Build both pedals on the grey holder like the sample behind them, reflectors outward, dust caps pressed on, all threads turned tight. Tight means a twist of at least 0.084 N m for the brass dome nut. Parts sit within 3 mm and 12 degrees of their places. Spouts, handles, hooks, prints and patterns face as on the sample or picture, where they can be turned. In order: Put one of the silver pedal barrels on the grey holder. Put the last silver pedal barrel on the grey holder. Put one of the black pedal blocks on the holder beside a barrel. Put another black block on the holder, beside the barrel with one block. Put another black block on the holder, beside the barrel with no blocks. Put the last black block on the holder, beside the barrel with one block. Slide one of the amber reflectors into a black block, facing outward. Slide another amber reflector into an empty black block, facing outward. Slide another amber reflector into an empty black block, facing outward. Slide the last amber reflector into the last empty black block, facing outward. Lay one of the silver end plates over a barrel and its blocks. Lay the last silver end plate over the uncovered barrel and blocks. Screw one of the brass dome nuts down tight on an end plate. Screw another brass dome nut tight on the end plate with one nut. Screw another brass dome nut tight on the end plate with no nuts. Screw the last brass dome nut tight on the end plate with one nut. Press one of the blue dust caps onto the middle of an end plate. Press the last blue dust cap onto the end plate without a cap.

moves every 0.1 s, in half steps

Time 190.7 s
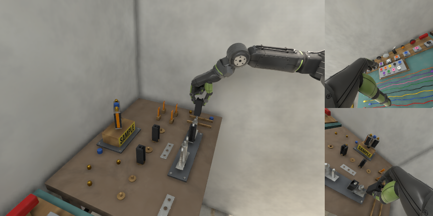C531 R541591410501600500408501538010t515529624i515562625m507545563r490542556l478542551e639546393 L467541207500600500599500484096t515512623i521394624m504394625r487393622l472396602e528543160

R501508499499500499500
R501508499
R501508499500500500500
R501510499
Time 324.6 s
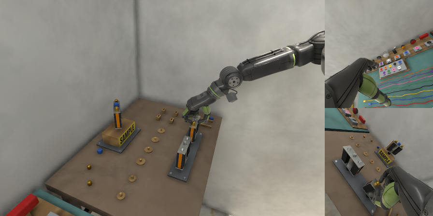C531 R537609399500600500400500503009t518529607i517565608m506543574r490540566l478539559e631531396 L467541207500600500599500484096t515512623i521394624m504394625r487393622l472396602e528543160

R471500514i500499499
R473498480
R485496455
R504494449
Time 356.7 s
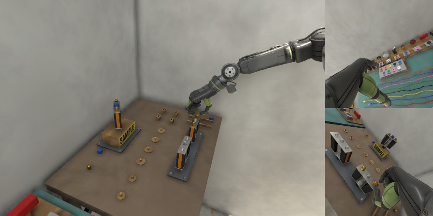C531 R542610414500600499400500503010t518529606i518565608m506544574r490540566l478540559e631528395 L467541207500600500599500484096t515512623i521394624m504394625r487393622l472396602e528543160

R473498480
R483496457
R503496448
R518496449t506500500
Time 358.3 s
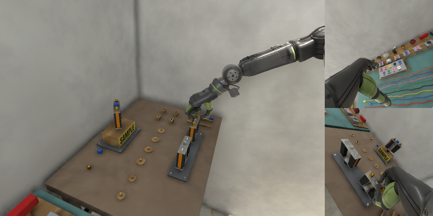C531 R541609405500600500400500496010t517529606i518565608m506544574r490540566l478540559e631527395 L467541206500600500599500484096t515512623i521394624m504394625r487393622l472396602e529543160

R500502511500466500500t501500500
R500502514499466501500
R502500507499478501500
R503498500
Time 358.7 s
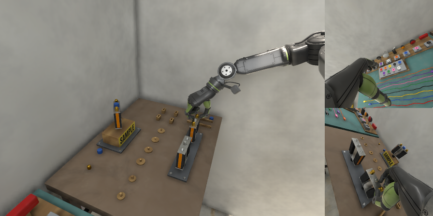C531 R540610407499600499403499477010t518529606i518565608m506544574r490540566l478540559e630532396 L467540208500600500599500484096t515512623i521394624m504394625r487393622l472396602e528543160

hold
hold
R501496499
hold
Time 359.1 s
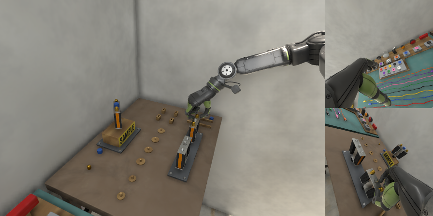C531 R540610407499600499403499477010t518529606i518565608m506544574r490540566l478540559e630532396 L467541207500600500599500484096t515512623i521394624m504394625r487393622l472396602e528543160

R501498501500492500500
R502500507500478500500
R502500510500470500500
R502498510500466500500
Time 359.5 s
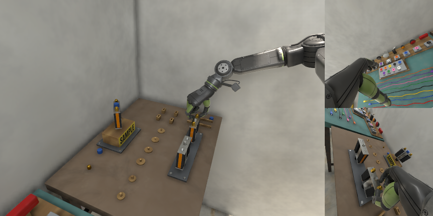C531 R540610409500600499408499461010t518529606i518565608m506544574r490540566l478540559e628535397 L467541207500600500599500484096t515512623i521394624m504394625r487393622l472396602e528543160

R502498507500472500500
hold
hold
hold
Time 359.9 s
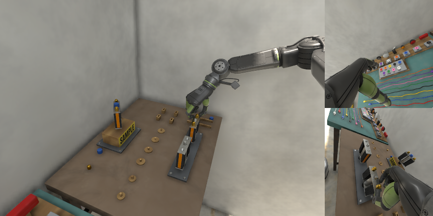C531 R540610410500600499412499453010t518529606i518565608m506544574r490540566l478540559e626536398 L467541208500600500599500484096t515512623i521394624m504394625r487393622l472396602e528543160

R501496499t500505500i501495500
hold
Ri500495500
Rt499498500i500495500
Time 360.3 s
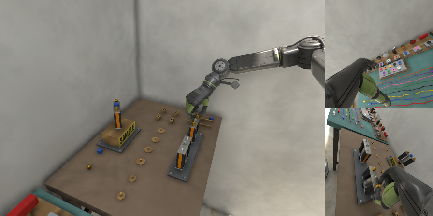C531 R540610410500600499412499453004t518532607i518560608m506544574r490540566l478540559e626536398 L467540207500600500599500484096t515512623i521394624m504394625r487393622l472396602e528543160

Ri500495500
Ri500499499
Rt500506497i501494496m500500499r500500499l501500499
Rt501513494i502489493m500500497r500500497l501500497
R503498497501502501500t501510495i502491495m500500497
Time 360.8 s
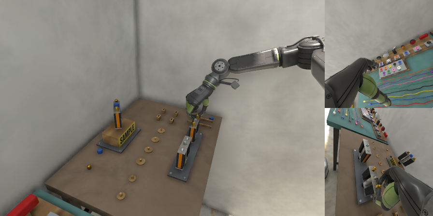C531 R540610410500600499412499453003t517532606i518557607m506544573r490540565l479540558e626536398 L467541208500600500599500484096t515512623i521394624m504394625r487393622l472396602e528543160

R503496497501512501500t501511495i502490495m500500497r500500497l501500497
R503496497500526500500t501511495i502489494m500500497r500500497
R501498499500532500500t502512494i503487493m500500497l500500498
R501498499500534500500t502513493i503487492m500500497r500500497l500500498
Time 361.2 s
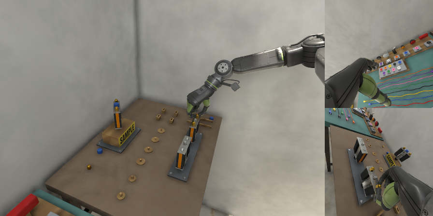C531 R540610410499600499405499468002t516533606i518557608m506544569r490540561l479540555e628534397 L467540208500600500599500484096t515512623i521394624m504394625r487393622l472396602e528543160

R503498500500534500500t503515492i503485491m500500497l500500498
R503498500501534499500t503516491i503484490m500500497r500501497l500501498
R503498500501534499500t504517490m500500497l500501498
R504498498500532500500i503483489r500501498
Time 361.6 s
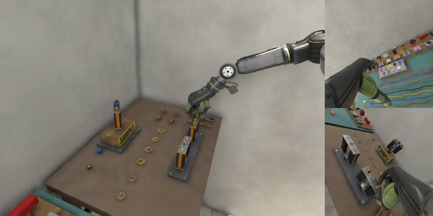C531 R540610410500600500400500492001t515534606i520557608m506544565r490541558l479540552e630530396 L467541207500600500599500484096t515512623i521394624m504394625r487393622l472396602e528543160

R504498498500524500500m500501498r500501498l500501499
R503498500500516500500l500501499
R503498500500512500500
R501498499500496500500t507517489r499501499
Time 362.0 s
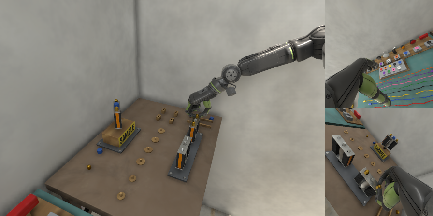C531 R541610410499600499400499506002t514534607i519557608m506545563r490542556l478542551e630526395 L467541207500600500599500484096t515512623i521394624m504394625r487393622l472396602e528543160

hold
hold
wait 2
Rt504511495i502489494
Rt501502499i501498499
